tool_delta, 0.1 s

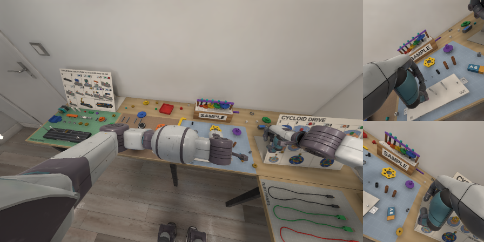R 444 561 316, 0 100 0, 15 0 99, 10, tips 24 37 133, 26 80 135, 9 54 93. L 172 605 320, 0 100 6, -14 6 -99, 0, tips 24 -43 133, 27 -71 135, 9 -56 79. Base. Head 9 50. Camera 710, 0 76 65, 100 0 0

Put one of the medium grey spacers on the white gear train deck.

R501500500t500500500i500500500m500500500 L501501511501501500500t501494498i501506497m500500501 B500500500
